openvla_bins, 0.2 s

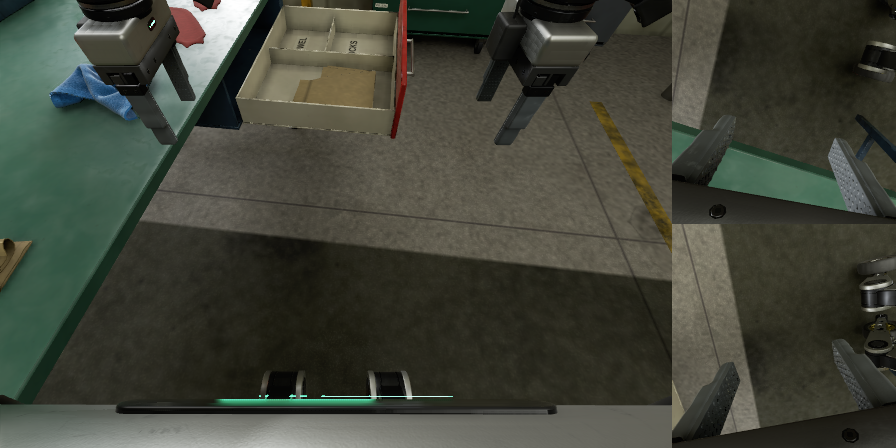R 215 -150 396, 0 54 84, 0 84 -54, 80. L -215 -151 396, 0 54 84, 0 84 -54, 81. Base. Head 0 57. Camera 643, 0 -54 -84

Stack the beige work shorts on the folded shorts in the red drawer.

128 128 128 128 128 128 186 128 128 128 128 128 128 187 138 129 142 128 128
